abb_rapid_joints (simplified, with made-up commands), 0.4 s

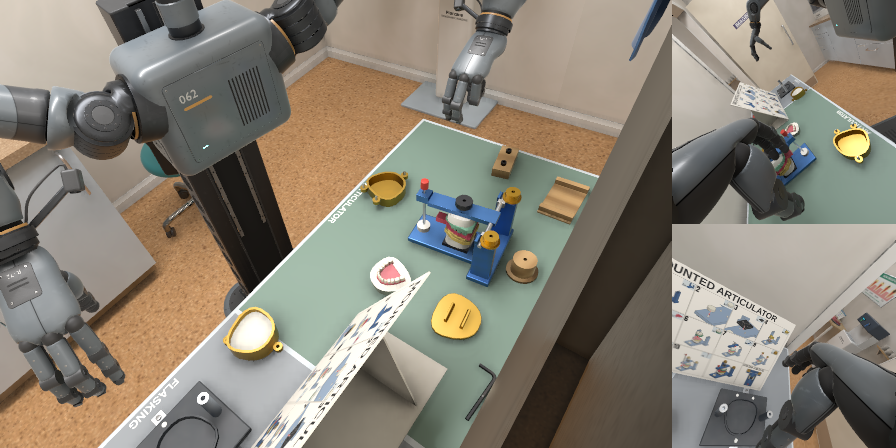R joints 45 131 -40 114 -67 53 -158, 469 -379 310, -1 0 -100, 98 -17 -1, 96, tips 17 -13 122, 29 106 123, 6 107 125, -18 107 121. L joints 99 121 -95 119 143 -70 -67, 414 362 227, 2 -6 -100, -25 97 -6, 60, tips 16 -8 123, 27 -84 125, 6 -85 125, -13 -41 66. Torso joints 662. Base. Camera 888 -260 766, -57 34 -75, 63 77 -14
T_ROB_R: MoveAbsJ [44.6,131.1,-39.8,113.6,-67.2,53.0,-158.5], v10, fine, tool0;
T_ROB_R: g_MoveTo 96.0;
T_ROB_R: Set_thumb [16.9,-12.7,121.9];
T_ROB_R: Set_index [29.1,106.0,123.5];
T_ROB_R: Set_middle [5.6,107.0,124.6];
T_ROB_R: Set_ring [-18.0,106.8,121.1];
T_ROB_L: MoveAbsJ [98.8,121.2,-94.8,118.9,142.9,-70.5,-66.6], v10, fine, tool0;
T_ROB_L: g_MoveTo 59.8;
T_ROB_L: Set_thumb [16.3,-8.5,123.5];
T_ROB_L: Set_index [27.0,-84.4,124.5];
T_ROB_L: Set_middle [5.6,-85.1,124.5];
T_ROB_L: Set_ring [-13.1,-40.6,66.4];
Set_torso [661.8];
Set_base [0.0,0.0,0.0];

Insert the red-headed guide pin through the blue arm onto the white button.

Stop;
